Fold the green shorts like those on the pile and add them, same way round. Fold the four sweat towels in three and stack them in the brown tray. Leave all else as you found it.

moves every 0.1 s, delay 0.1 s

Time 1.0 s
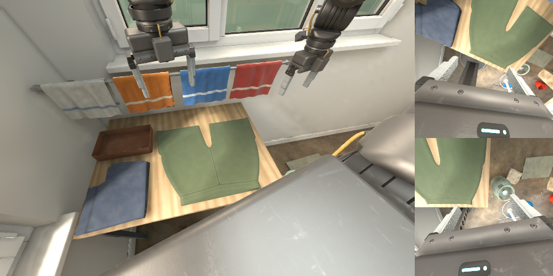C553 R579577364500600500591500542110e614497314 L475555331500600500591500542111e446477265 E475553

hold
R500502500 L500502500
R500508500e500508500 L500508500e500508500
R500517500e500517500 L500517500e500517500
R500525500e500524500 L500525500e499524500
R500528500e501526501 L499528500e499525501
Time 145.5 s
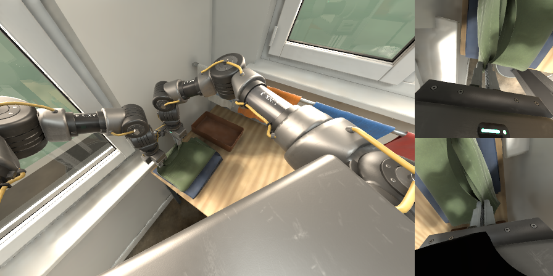C553 R461651356500600500418500557004e516557350 L442653326500600500582500443009e399553296 E475553

R514473491 L514476490
R515472489e516476506 L515475489
R517472488e517470505 L517475488
R517472488 L517475488
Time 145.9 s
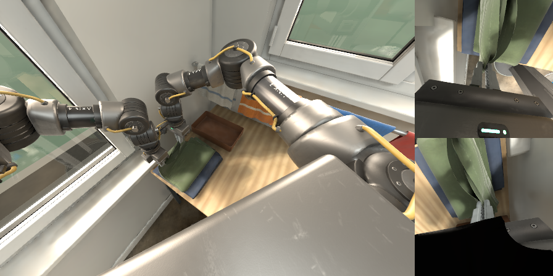C553 R466641353499600500418499557004e521549352 L447644323500600500582500443009e400547296 E475553

R519472487 L518476487
R521472486e520475503 L520475486
R523471485e518468500 L523475485
R524471484e520467499 L523474484500500500500
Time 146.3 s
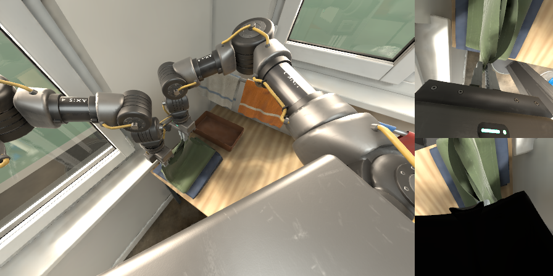C553 R473630347500600500418499557004e528539353 L455634317500600500582500443009e403541297 E475553

R525471482e523474500 L524474483e515476501
R526471482e525479500 L524474482e520468500
R528473482e525481500 L526476482e522470500
R529479481e524484499 L526481481e522480501
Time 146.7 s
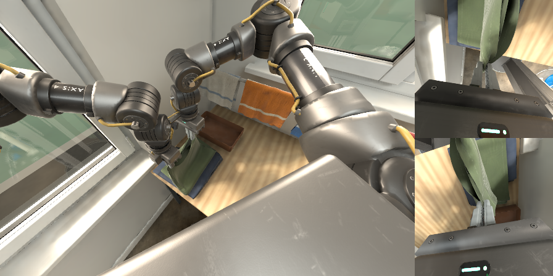C553 R483619341500600500418499557004e537528353 L464624311500600500582500443009e409532297 E475553

R529488480 L527489481
R528496481 L527497481
R528503481 L527504481
R528508481 L527508481
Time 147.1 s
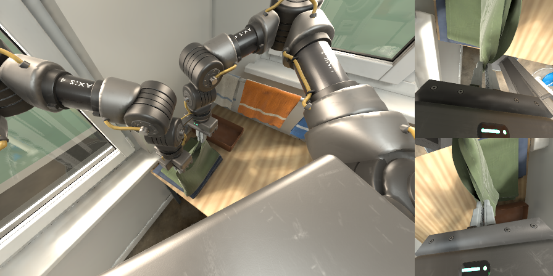C553 R494615333499600500418499557004e546523354 L474621304500600500582500443009e418526298 E475553

R527512481 L525512482
R524514483 L522514484
R520518486 L517518487
R515519489 L512520490
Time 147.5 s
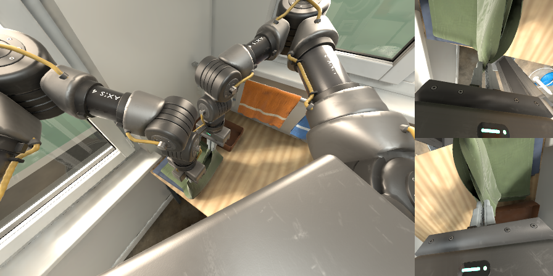C553 R504620326500600500418499557004e551526355 L484625297500600500582500443009e427530301 E475553

R508514494 L507514494
R503506498 L503506498
hold
hold
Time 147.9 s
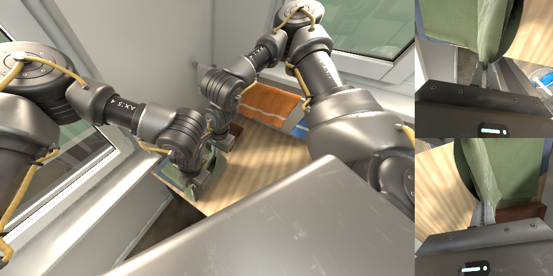C553 R507624324500600500418500557004e552531356 L487630295500600500582500443009e432535302 E475553

hold
hold
hold
R500499500500501500500
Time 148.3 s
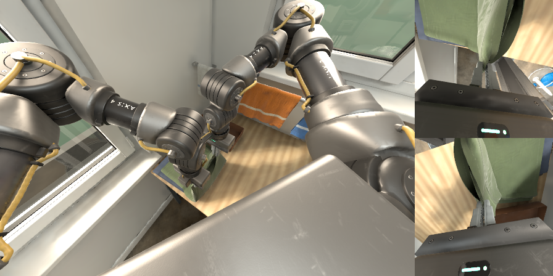C553 R507624324500600500418500557004e552531356 L487630295500600500582500443009e432535302 E475553

hold
hold
hold
hold
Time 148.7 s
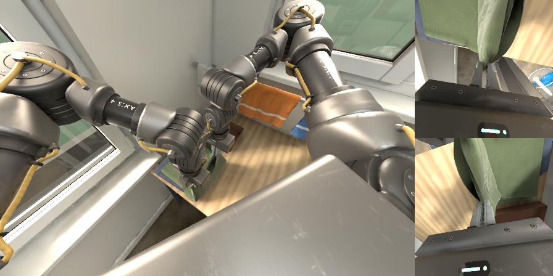C553 R507624324500600500418500558004e552531356 L487630295500600500582500443009e432535302 E475553

hold
hold
R493502504 L493502503
R487504509e491500499 L487504508
R481506513e489502500 L482506511
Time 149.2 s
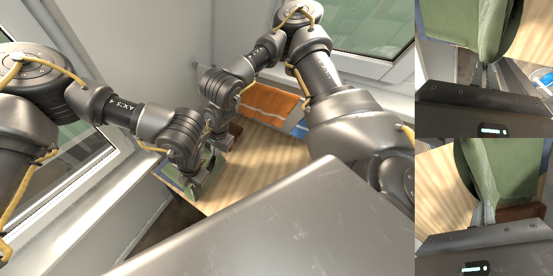C553 R506625325500600500418500558004e552531356 L485630296500600500582500443009e431535302 E475553

R480506514 L481507512
R480508513 L481508511
R481509513 L482509511e486502498
R481511513 L482510511e486503498
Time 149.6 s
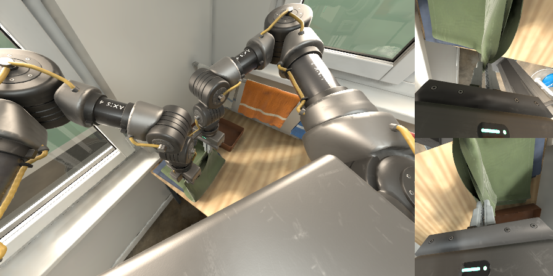C553 R499628330500600500418500558004e548533356 L478633301500600500582500443009e425537302 E475553

R481512513 L482512512
R481514514 L482514512
R481516513 L482517512
R481518513 L482518512
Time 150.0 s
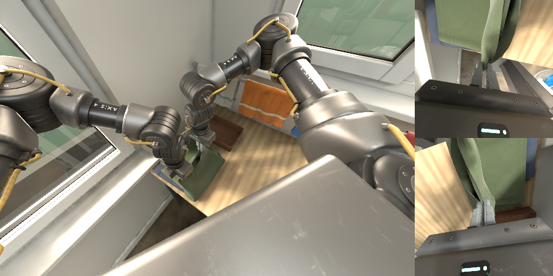C553 R491633335500600500418500558004e542537356 L471638305500600500582500443009e419539301 E475553

R482520513 L483519511
R482520513501500500500 L483519511
R481521513 L483520511
R481520513 L483519511
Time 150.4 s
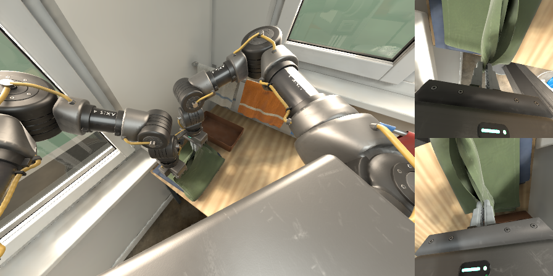C553 R484641340500600500418500558004e536543356 L465646310500600500582500443009e413545301 E475553

R482520513 L483518511
R482519512 L484517511
R482518512 L484516511
R482518512 L484516510
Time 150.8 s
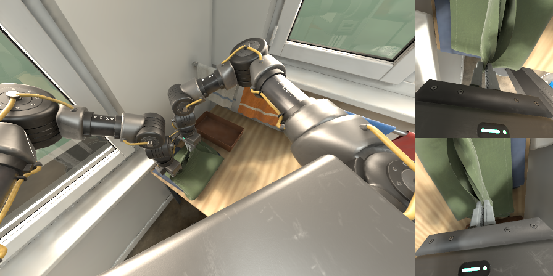C553 R477649345500600500418500558004e530549355 L458653315500600500582500443009e409550300 E475553

R483518512 L484516510
R484518511e482509494 L485515510
R484517511e483510493 L486514510e496506499
R484515511 L486513510
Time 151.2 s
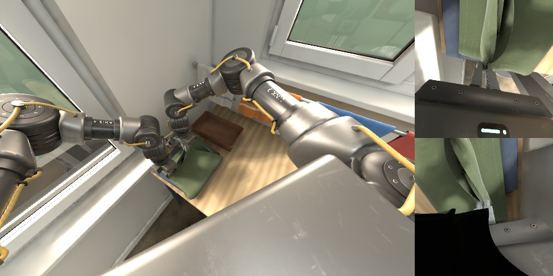C553 R470656350501600500418501558004e523555353 L452659319500600500582500443009e406554299 E475553

R485515511 L487513509
R486514510 L488512508
R487513509 L489510507
R492508505 L492506505
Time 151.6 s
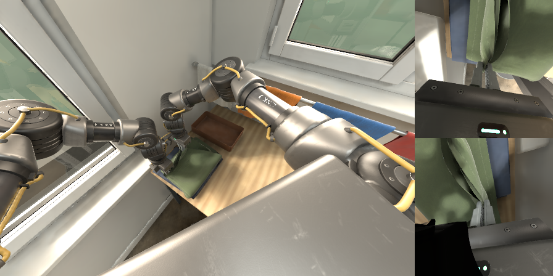C553 R464662354500600500418500558004e516560350 L447664322500600500582500443009e405557298 E475553

R497503502
hold
hold
R497501503 L497501501
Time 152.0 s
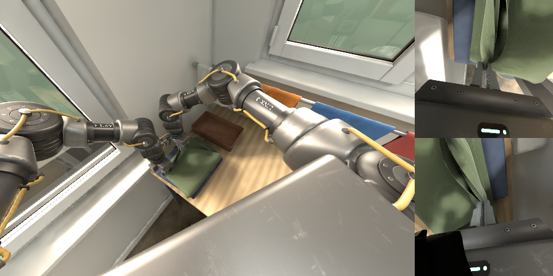C553 R463663355500600500418500558004e514561349 L446665323500600500582500443009e404559298 E475553

R493503506 L494502503
R490505508 L491503504
R490506509500500500500 L490503505
R490506509 L490504505
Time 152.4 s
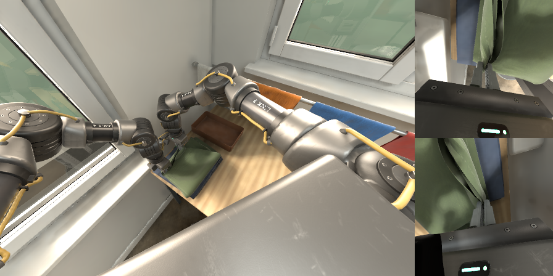C553 R460665357500600500418500558004e512563347 L444666325500600500582500443009e404559298 E475553

R490506510 L489504505
R489506509 L489505504500501501500
R489506510 L489504504
R490506509 L490505503
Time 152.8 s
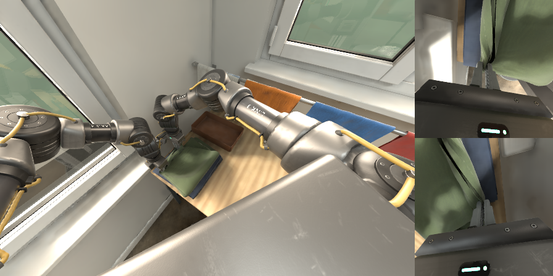C553 R456667360500600499418501557004e506565344 L440668327500600500582500442009e402560297 E475553

R492505509 L490504503
L493503501
R498501504
R501500503501500500500
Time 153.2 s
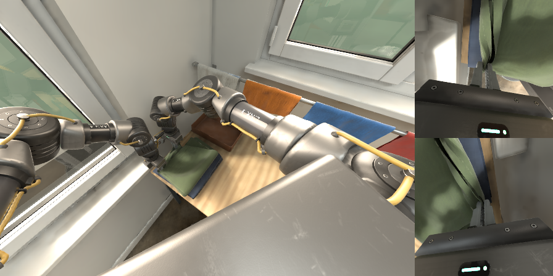C553 R453669362500600499418501557004e502568340 L437669329500600501582500442009e401561297 E475553

hold
hold
R500500503501500500510 L497501499500499500507
R498500503502500500522 L496502500499499500521
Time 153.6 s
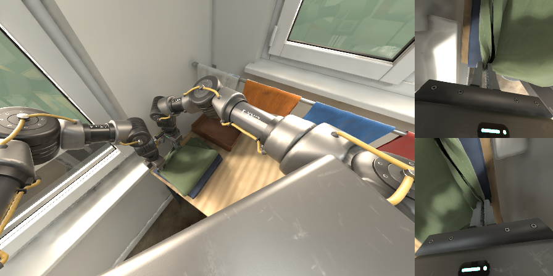C553 R453669362500600499418501557004e502568340 L437669329500600501582500442009e401561297 E475553

R496500504 L494502501
R494500504501500500527 L495500503499500501521
R494500504 L494499504
R495499503 L495498504
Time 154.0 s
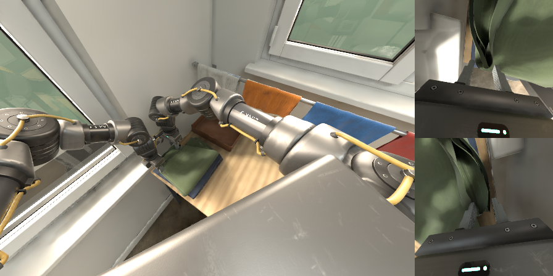C553 R451669364500600501418500557036e500569339 L435669329500600500582500443043e401561296 E475553

R496496502 L494496504
R497493502 L495493503
R498486501 L495486504
R499480500 L496480503e496483499
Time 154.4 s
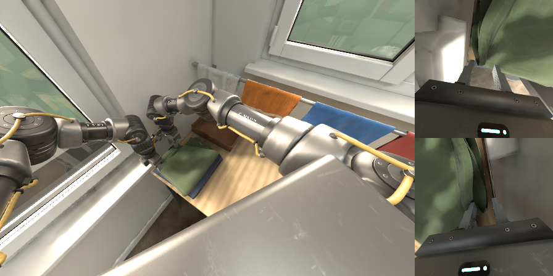C553 R450667365500600501418500557036e498569337 L433668331499600500582500443043e400560296 E475553

R503470499 L499470502
R507464497 L503464499
R514460493 L510461496
R519464490e528467519 L514465492500500500500e500472499
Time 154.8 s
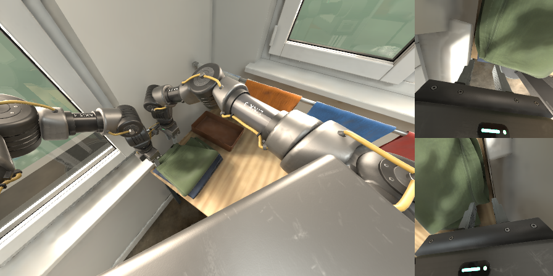C553 R452653363500600501418499557036e504557343 L434654331499600500582501443043e398549295 E475553

R516477493 L512478494
L505490497
R501500499
hold
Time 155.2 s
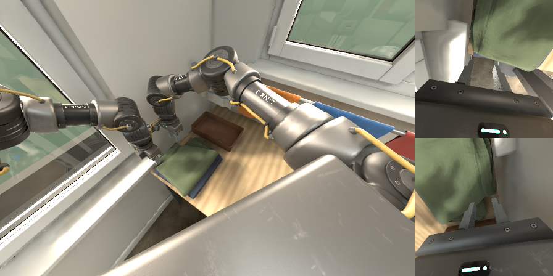C553 R456648362500600501418499557036e509552347 L436648329499600500582501443043e398545296 E475553

hold
hold
hold
R501500499 L501500500
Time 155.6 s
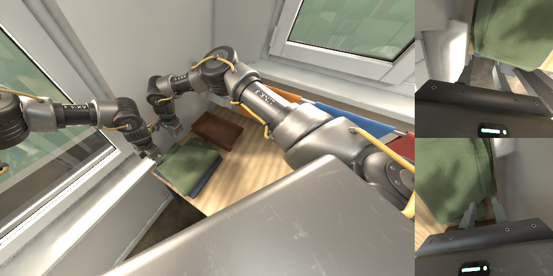C553 R456648362500600501418500557036e509552347 L436648329499600500582500443043e399545296 E475553

hold
L500500500
hold
hold
R508491497 L501506501500500500491
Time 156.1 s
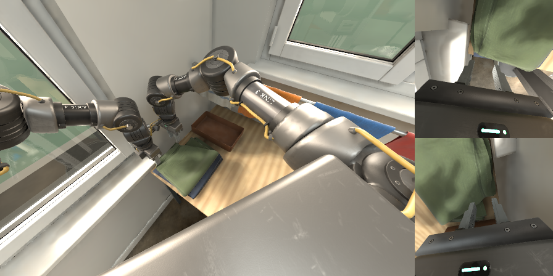C553 R456648361500600501418500557036e510552347 L436648329499600500582500443043e399545295 E475553

R515483495500500500503 L501514502500500500480
R520477494 L502520503
R521479493500501500507 L501521503500501500485
R520481492500503501500 L499523503
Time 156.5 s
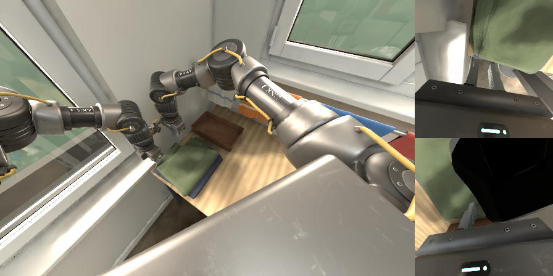C553 R461643360500600501418499557039e515548350 L437653330499600500582500443023e400548296 E475553

R518485490500505501506 L497524503501500499490
R516488489501508503500 L496524504
R516490488502510504506 L494523504
R517490489503512504500 L494521505
